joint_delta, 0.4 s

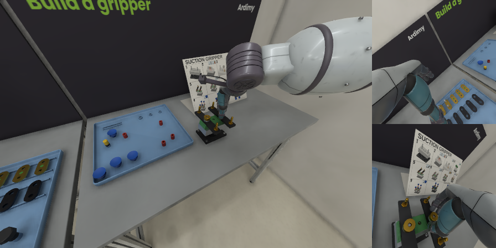R joints 153 64 -117 134 62 -89 101, 622 -284 124, 3 -3 -100, 86 -51 4, 30, tips 21 33 153, 34 84 155, 9 83 155. L joints 45 81 36 115 88 -104 21, 505 547 357, 0 0 -100, -100 0 0, 119, tips 21 14 152, 30 -130 154, 6 -130 154. Torso joints 364. Base. Head -15 42. Camera 238 -21 441, 72 -19 -67, -26 -97 0

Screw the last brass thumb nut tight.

R504627504484557771027501t500499500i500500499m500500500 L499501499500500501500500 B500500500 E501500
